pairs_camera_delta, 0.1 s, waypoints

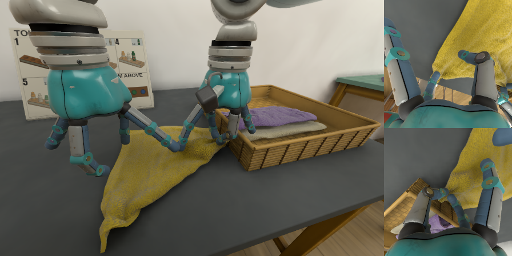R 51 20 268, -1 85 52, -35 -49 80, 0, tips 0 -7 121, 75 0 122, 0 7 119, -83 0 119. L -123 38 217, 0 85 53, 3 -53 85, 53, tips 0 33 123, 97 0 108, 0 -33 123, -97 0 108. Base. Head 10 32. Camera 210, 0 -85 -53

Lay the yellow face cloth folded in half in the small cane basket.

R: position x=+0 y=-1 z=+0 rotation rx=+0.0 ry=-0.7 rz=+0.0 grip=-1 thumb thumb_x=+0 thumb_y=+26 thumb_z=-22 index index_x=+0 index_y=+0 index_z=+0 middle middle_x=+0 middle_y=-33 middle_z=-32 ring ring_x=-1 ring_y=+0 ring_z=-1 | L: position x=-1 y=-7 z=+9 rotation rx=+0.3 ry=-9.4 rz=-5.9 grip=+1 thumb thumb_x=+0 thumb_y=+0 thumb_z=+0 index index_x=+0 index_y=+0 index_z=+0 middle middle_x=+0 middle_y=+0 middle_z=+0 ring ring_x=+0 ring_y=+0 ring_z=+0 | base forward=-1 left=+0 turn_left=+0.0 | head pan=-0.5 tilt=-0.1
